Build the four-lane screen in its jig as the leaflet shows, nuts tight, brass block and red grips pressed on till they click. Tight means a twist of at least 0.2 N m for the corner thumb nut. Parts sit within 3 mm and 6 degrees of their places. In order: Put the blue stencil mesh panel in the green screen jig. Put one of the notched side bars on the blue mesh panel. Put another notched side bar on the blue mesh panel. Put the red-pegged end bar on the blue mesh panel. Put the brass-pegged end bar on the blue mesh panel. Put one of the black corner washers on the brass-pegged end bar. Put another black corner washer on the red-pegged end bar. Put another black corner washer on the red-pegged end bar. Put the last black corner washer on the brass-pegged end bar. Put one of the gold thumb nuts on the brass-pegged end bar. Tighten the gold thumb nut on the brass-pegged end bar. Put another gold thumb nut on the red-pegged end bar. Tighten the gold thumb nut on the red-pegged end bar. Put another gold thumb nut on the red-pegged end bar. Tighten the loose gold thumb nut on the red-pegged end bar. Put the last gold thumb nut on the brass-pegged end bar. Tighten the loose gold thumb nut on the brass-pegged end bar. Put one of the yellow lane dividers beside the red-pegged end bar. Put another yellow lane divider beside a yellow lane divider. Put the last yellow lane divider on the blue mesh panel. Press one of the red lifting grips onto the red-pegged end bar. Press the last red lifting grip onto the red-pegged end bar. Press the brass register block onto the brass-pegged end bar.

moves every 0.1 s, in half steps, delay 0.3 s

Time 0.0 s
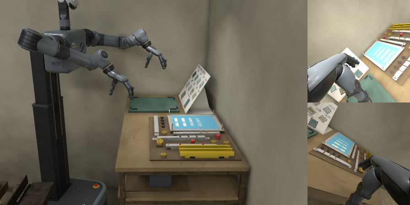C519 R456624646500600500598500479096t517487622i529606624m506607625r482607621e357549606 L502604739500600500402500520096t517513622i529394623m506393625r482393621e442578826

hold
B500500498
B500500491
B500500481
B500500471
R498500497 L499500496 B500500463
B500500455
R498500497 B500500448
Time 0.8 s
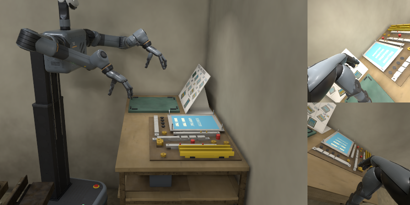C519 R454624644500600500597500477096t517487622i529606624m506607625r482607621e353549606 L503604735500600499403500523096t517513622i529394623m506393625r482393621e444578824

L499498498 B500500442
B500500436
B500500431
L499500498 B500500426
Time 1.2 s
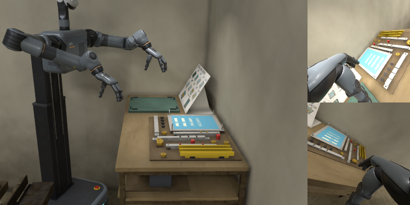C519 R441624631500600500593500464096t517487622i529606624m506607625r482607621e336548607 L501604715500600500406500535096t517513622i529394623m506393625r482393621e455578810

R497500500 B500500422
B500500419
B500500419
B500500418
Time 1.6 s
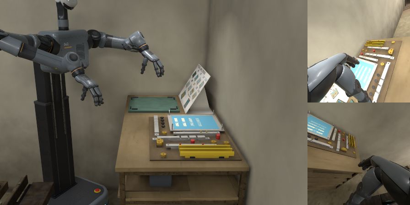C519 R417624615500600500584500446096t517487622i529606624m506607625r482607621e310548613 L494604684500600500416500554096t517513622i529394623m506393625r482393621e468578787

B500500419
B500500420
B500500423
B500500426
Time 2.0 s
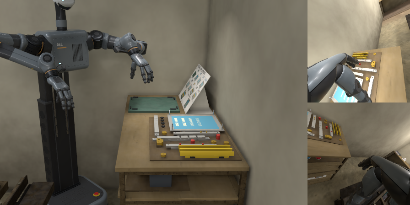C519 R386624602500600500569500427096t517487622i529606623m506607625r482607621e282548627 L477604651500600500431500573096t517513622i529394623m506393625r482393621e478578757

B500500431
B500500437
B500500444
B500500451
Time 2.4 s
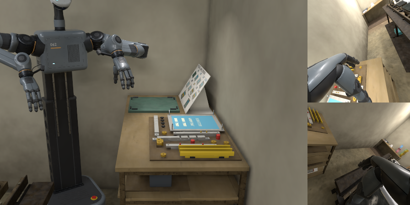C519 R354624598500600500550500413096t517487622i529606623m506607625r482607621e258548646 L454604624500600500450500587096t517513622i529394623m506393625r482393621e479578727

R503500500 B500500459
L502500503 B500500467
B500500475
R503498500 B500500483
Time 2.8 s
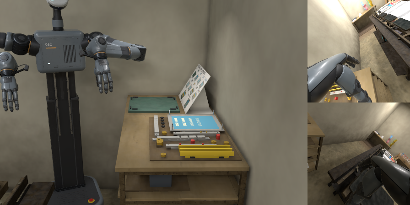C519 R329624599500600500534500406096t517487622i529606624m506607625r482607621e244548664 L432604608500600500466500594096t517513622i529394623m506393625r482393621e476578704

R504498499 L504500502
B505500499
B515500501
B527500501
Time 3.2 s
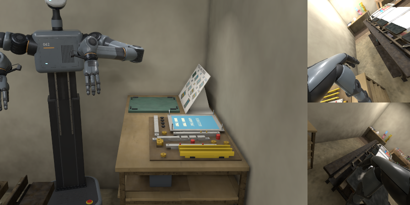C519 R318624601500600500526500403096t517487622i529606624m506607625r482607621e238548672 L422604602500600500474500597096t517513622i529394623m506393625r482393621e473578695

B538500501
B547500500
B554500500
B559500500
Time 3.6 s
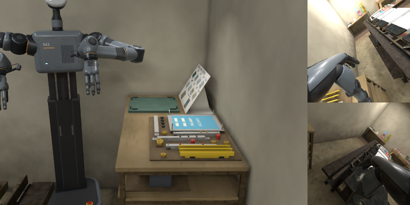C519 R320623597500600499526499403096t517487622i529606624m506607625r482607621e240549666 L423603597500600499474501597096t517513622i529394623m506393625r482393621e474578689

B561500500
B560500500
B557500500
B552500500
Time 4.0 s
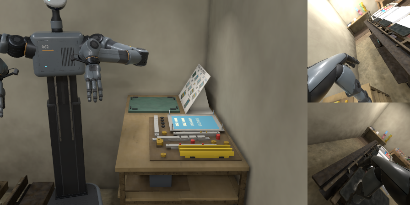C519 R326624573500600500526500403096t517487622i529606623m506607625r482607621e246549644 L430604574500600500474500597096t517513622i529394623m506393625r482393621e480578667

B544500500
B534500500
B522500500
R497496510 B510500500
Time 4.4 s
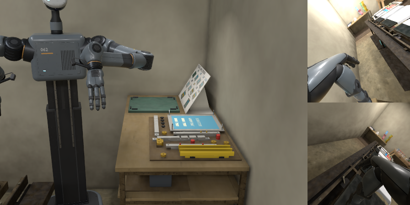C519 R333624549500600500526500403096t517487622i529606623m506607625r482607621e253549620 L436605549500600500474500597096t517513622i529394623m506393625r482393621e487578642

B502500502
B500500507
B500500513
B500500520
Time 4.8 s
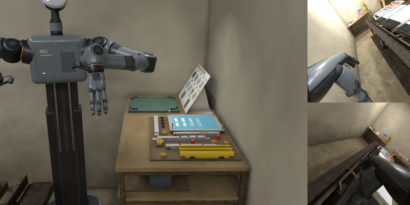C519 R336624538500600500526500403096t517487622i529606623m506607625r482607621e255549610 L439605538499600500474500597096t517513622i529394623m506393625r482393621e490578632

B499500525
R504500499 B500500530
R502498503 L502498503 B500500535
B500500540
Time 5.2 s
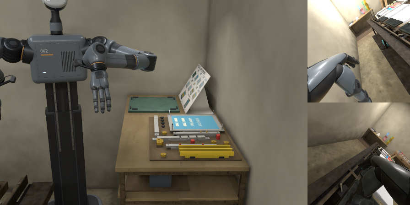C519 R340624538500600500529499404096t517487622i529606623m506607625r482607621e257549606 L443604542500600500471500596096t517513622i529394623m506393625r482393621e491578636

B500500545
B500500550
B500500554
R503500500 L501500502 B500500558
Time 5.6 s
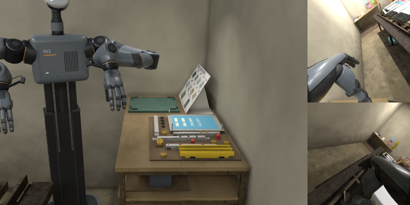C519 R354624536500600500539500408096t517487622i529606623m506607625r482607621e265549595 L457604550500600500461500592096t517513622i529394623m506393625r482393621e494578650

B500500562
B500500567
L500500503 B500500570
L501500502 B500500573
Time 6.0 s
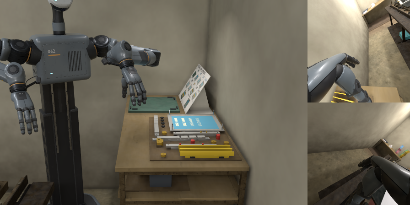C519 R377624535500600500553500415096t517487622i529606623m506607625r482607621e279549579 L476604566500600500447500585096t517513622i529394623m506393625r482393621e496578670

B500500576
B500500579
B500500581
B500500583
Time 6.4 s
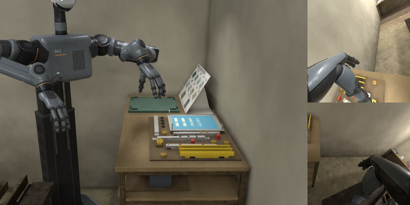C519 R405624540500600500570500428096t517487622i529606623m506607625r482607621e301549563 L495604591500600500430500572096t517513622i529394623m506393625r482393621e494578697

B500500584
B500500585
B500500586
L498500501 B500500587
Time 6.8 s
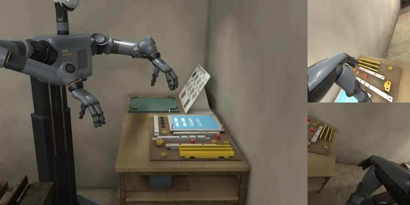C519 R440624556500600500587500450096t517487622i529606623m506607625r482607621e337549548 L513604629500600500413500550096t517513622i529394623m506393625r482393621e481578735

B500500587
R500498503 B500500586
B500500585
B500500584
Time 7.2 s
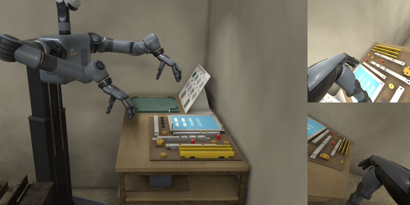C519 R465624575500600500596500471096t517487622i529606623m506607625r482607621e362549544 L519604663500600500404500529096t517513622i529394623m506393625r482393621e467578755

R499500498 B500500582
B500500580
B500500577
B500500575
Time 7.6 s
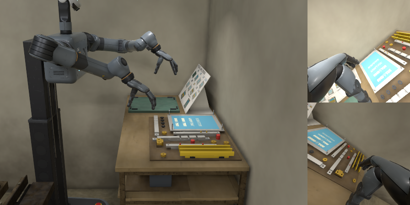C519 R487624603500600500600500496096t517487622i529606623m506607625r482607621e396549547 L517604702500600500400500504096t517513622i529394623m506393625r482393621e442578778

B500500572
B500500568
B500500564
B500500560
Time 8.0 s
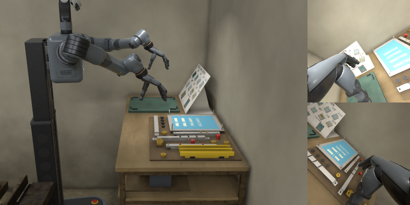C519 R500624633500600500598500520096t517487622i529606623m506607625r482607621e424549557 L506604736500600500402500480096t517513622i529394623m506393625r482393621e415578792

B500500557
B500500552
B500500547
L500498497 B500500541
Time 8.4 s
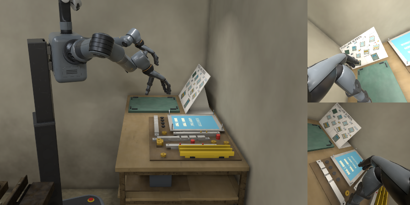C519 R505624660500600500592500539096t517487622i529606623m506607625r482607621e446549570 L490604762500600500408500461096t517513622i529394623m506393625r482393621e391578799

R500500497 B500500537
L502500499 B500500532
L502500499 B500500526
B500500520
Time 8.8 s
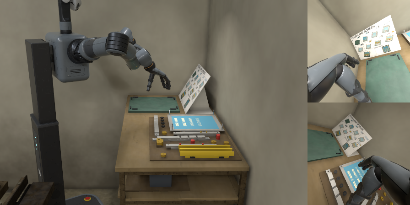C519 R505624680500600500586500552096t517487622i529606623m506607625r482607621e461549583 L476604779500600500415500448096t517513622i529394623m506393625r482393621e372578801

B500500515
R500500497 L500500497 B500500510
hold
L502500499
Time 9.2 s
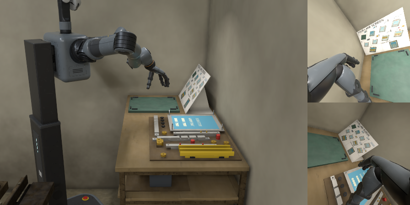C519 R504624691500600500581500559096t517487622i529606623m506607625r482607621e468549591 L467604788500600500419500441096t517513622i529394623m506393625r482393621e362578801

hold
hold
hold
hold
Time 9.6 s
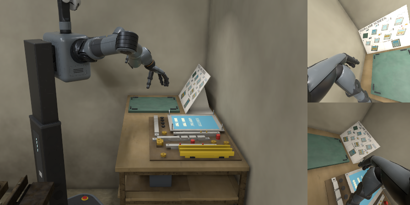C519 R504624694500600500580500560096t517487622i529606623m506607625r482607621e469549593 L465604789500600500420500440096t517513622i529394623m506393625r482393621e360578801

R500504500 L500504500
R500514500e500516500 L500514500e500516500
R500532500e500532500 L500532500e500532500
R500546500e500542500 L500546500e500542500
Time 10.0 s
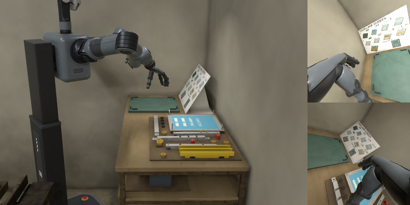C519 R504624694500600500580500560096t517487622i529606623m506607625r482607621e469549593 L465604789500600500420500440096t517513622i529394623m506393625r482393621e360578801

R501552502e503548500 L500552500e497548500
R500548500e503546500 L500548500e499546498
R499536498e500536500 L500536500e500536500
R499534498e500534500 L500532500e500534500
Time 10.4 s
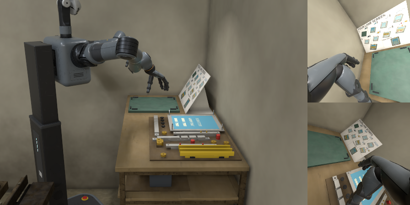C519 R504632693500600500580500560096t517487622i529606623m506607625r482607621e469555593 L465612789500600500420500440096t517513622i529394623m506393625r482393621e360584801

R498534501e500534500 L497532500e498534501
R498522501e496530498 L498522501e501530502
hold
hold
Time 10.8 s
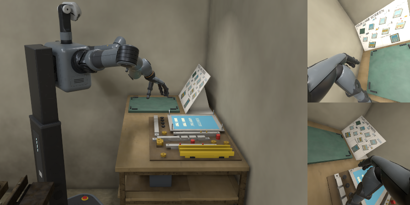C519 R504641693500600500580500560096t517487622i529606623m506607625r482607621e469564593 L465621789500600500420500440096t517513622i529394623m506393625r482393621e360593801

L499500498
R500502497
R502502499
hold
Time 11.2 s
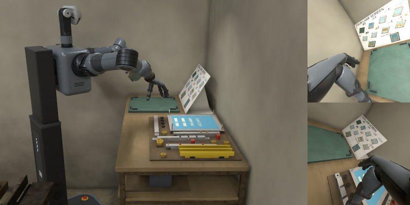C519 R504642694500600500580500560096t517487622i529606623m506607625r482607621e469567592 L465623789500600500420500440096t517513622i529394623m506393625r482393621e360597801

Rr501494501
Rr503467498
Rr505439475
Rr504445454
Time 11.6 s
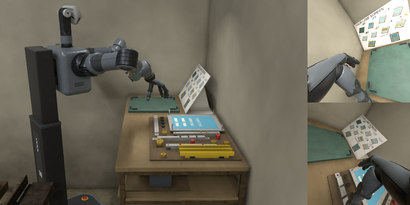C519 R504643693500600500580500560096t517487622i529606623m506607625r482607621e469567592 L465623789500600500420500440096t517513622i529394623m506393625r482393621e360597801

Rr502469451
Rr500492473
Rr500498491
Rr500500495
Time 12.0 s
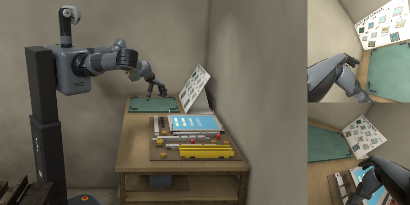C519 R504642693500600500580500560096t517487622i529606623m506607625r487543588e469567592 L465623789500600500420500440096t517513622i529394623m506393625r482393621e360597801

hold
Lr501507501
Lr503532498
Lr505561475
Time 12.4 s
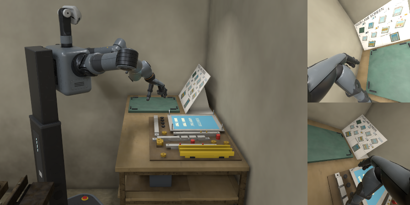C519 R504643693500600500580500560096t517487622i529606623m506607625r487540568e469567592 L465623789500600500420500440096t517513622i529394623m506393625r482393621e360597801

Lr504557450
Lr502532453
hold
Lr500501492
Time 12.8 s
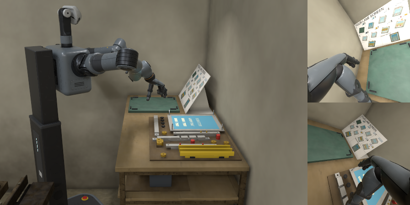C519 R504643693500600500580500560096t517487622i529606623m506607625r487540567e469567592 L465623789500600500420500440096t517513622i529394623m506393625r486443609e360597801

Lr500500495
R508500497501502502500t500505501i500496501m500495500 L505498493499500498500t500495501i500504501m500505500r500499496
R523498490504508502500t500510502i499490501m500489500 L515498480496500498500t500490502i499510501m500511500
R547496478509516505500t500513502i499489501m500488500 L530496461493500495500t500487502i499511501m500512500
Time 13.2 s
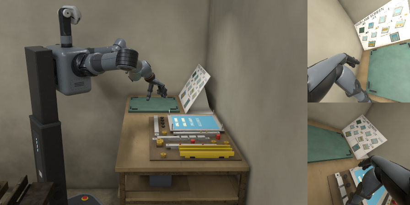C519 R504643693500600500580500560096t517487622i529606623m506607625r487540567e469567592 L465623789500600500420500440096t517513622i529394623m506393625r487461569e360597801

R575494463515524509500t500512501i499488500m500488500 L547494437490498490500t500488501i499512500m500512500
R597494451519532511500i499489500m500488500 L561494419484498487500i499511500m500512500
R607496445522538511500i499489500m500488500 L568494408482498486500i499511500m500512500
R612498445526544510500i499489500m500488500 L569496407480498485500t500497498i499512500m500512500e566518473
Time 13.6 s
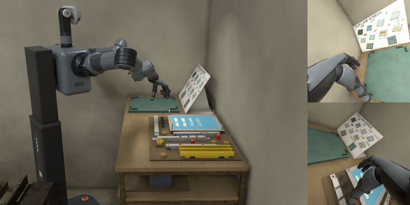C519 R511642690497600505585499553082t517497624i528595625m506596625r487540567e467566592 L470622783503600496420500439082t517503624i528405625m506404625r487460567e364598800

R613498446529546508500t500502498i499489500m500488500 L571498406481498482500t500492499i499511500m500512500e563518470
R610498446529548505500t500508499i499488500m500488500 L569502407479498481500t500489500i499511500m500512500e559524466
R607500445531548504500t500510500i500495500m500495500 L569504407478498482500t500488500i500505500m500505500e557528460
R609502447533548499500t500511500i500496500m500496500 L568506408477498480500t500489500i500504500m500504500e552528456
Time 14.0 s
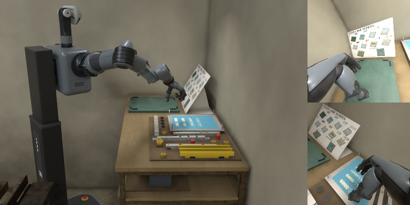C519 R535641679494597525597500525061t517503624i527581625m506581625r487540567e465565590 L485621763514597482421500438059t517495624i527420625m506419625r487460567e378602795

R609506447532550495500t500512500i500498500 L569510407477498480500t500499500i500502500e550528453
R606510447531550494500t500501500i500497500 L569516407477498480500t500492499i499507499m500507499r500500498
R606512447529548492500t500509499i499494499m500494499r500500498 L569522407478498479500t500498500i500501500m500501500r500501500
R607518448527546489500t500503500i500500499m500499500r500500499 L566534409478498479500t500498500i500501500r500500501
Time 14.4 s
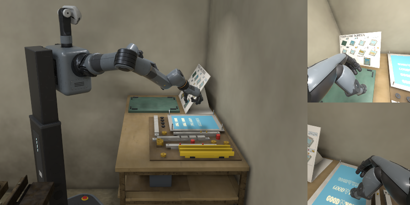C519 R559641668505588548599500489041t517515624i526573625m506572625r487540567e467568591 L501622742527590466422500437037t517482624i526428625m506428625r487460567e391607787

R605530452524544486500t500506499i500498499m500498499 L561552416479498481500t500499500i500497500r500500501e527542440
R590548462523540484500t500501500i500503500m500503500r500500501 L552574431479498481500e512548444
R560568476518534488500i500502501 L537598450481498482500i500499500m500499500e495560448
R531572488513524490500e501606524 L520608471483498485500e481564454
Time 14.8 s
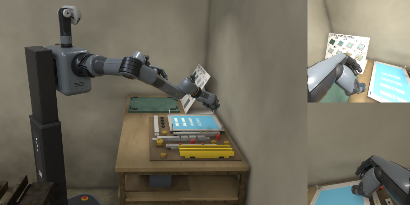C519 R586644655532573560588500452030t517522623i526569624m506569624r487540566e475582596 L518629718540577451423500436033t517479623i526430625m506430625r487460567e403617771

R512558496507514492500e492590516 L507606487488498489500e476558463
R499538496e492556509 L499590496491498492500e478544472
L497564500
R497502502 L498538501498500497500
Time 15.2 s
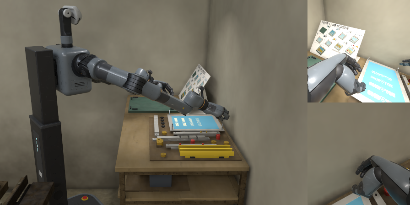C519 R596657651547565560578501438032t517523623i526571625m506571624r487540567e477598601 L524648711548567444424500435032t517478623i526429625m506429625r487460567e402626762

hold
L500504503
hold
L498500501
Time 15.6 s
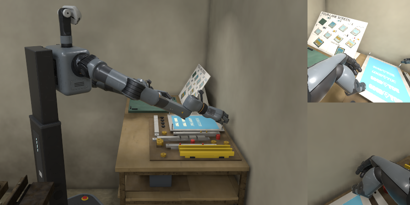C519 R596660651549564559577500437032t517523623i526571625m506571624r487540567e475605602 L524660710550564442424500435032t517478623i526429625m506429625r487460567e398633758

hold
R500500500
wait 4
R498498501
R500498503 L500500503
hold
hold
hold
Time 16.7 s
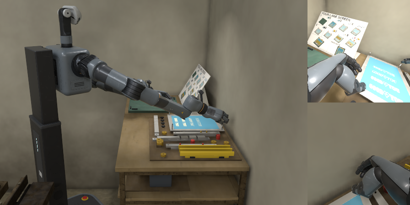C519 R596660651549564559577500437032t517523623i526571625m506571624r487540567e475605602 L524660710550564442424500435032t517478623i526429625m506429625r487460567e398633758

R500506503t500505500i499494499m500496500 L498502501t500496500i500505500m500505500
R500514503i499494499 L500508503
R501528504i500495500m500496500e494536512 L501518504t500496500i500505500m500505500
R500538503t500504500i500497500m500496500e490550516 L501524504t500497500i500505500m500505500
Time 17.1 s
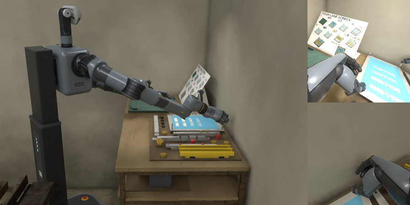C519 R596660651549564559577500437032t517523623i526571625m506571624r487540567e476605602 L524660711550564442424500435032t517478623i526429625m506429625r487460567e398633758

R498536501i500497500m500496500e488542514 L500530503498498501500t500497500i500505500m500505500
R500524500t500503500i500496500m500496500 L498532501t500497500i500505500m500505500
R500514500t500503500i500496500m500496500 L500526500500500500500t500497500i500505500m500505500
Rt500504500i500501500m500496500 L500518500t500496500i500505500m500505500
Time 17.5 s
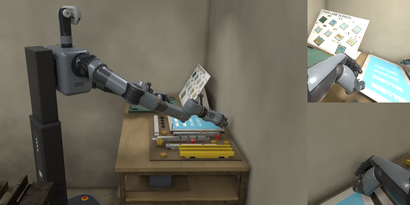C519 R596667652548564559577500437020t517528623i525565624m506566624r487540567e475612604 L524664712550564442425500434021t517473623i525436625m506436625r487460567e397634757

Rm500496500 L498510501i499505500m500505500
Rt500504500m500496500 Lt500496500i500501500m500505500
Rt500504500m500496500 Lt499496501m500505500
Rt500504500m500501500 Lt499496500m500505499
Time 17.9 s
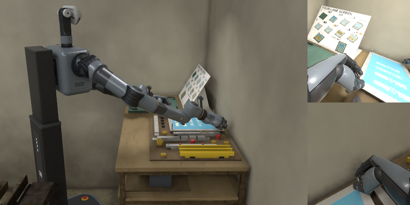C519 R596669652549564559577500437013t517532623i525563625m506561624r487540567e474615606 L524669712550564442425500434011t517469623i525441625m506442625r487460567e397636754

Rt500504500m500501500 Lt500495500i500499500m500503500
Rt499504500 Lt500494500m500501500
Rt499504500 Lt500495500
Rt500504500 Lt500497499i500503499m500503499
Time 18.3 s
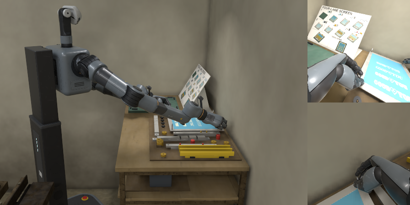C519 R596669652549564559577500437008t517537623i525564624m506559625r487540567e474615606 L524670712550564442425500434004t516465624i525442625m506447625r487460567e397636754

Rt501502499i500499500m500497499 Lt501491496i499506498m500507497r500500498
Rt501507497i500495499m500494498r500500498 Lt502486494i499509497m500510495r500500497
Rt500501500i500496500m500498500r500500501 Lt502484493i499508497m500511494r500500497
Rt499496501i500496500m500501500r500500501 Lt503483494r500500497
Rt500501500i500499500m500498499r500500501 Lt503484494m500511494r500500497
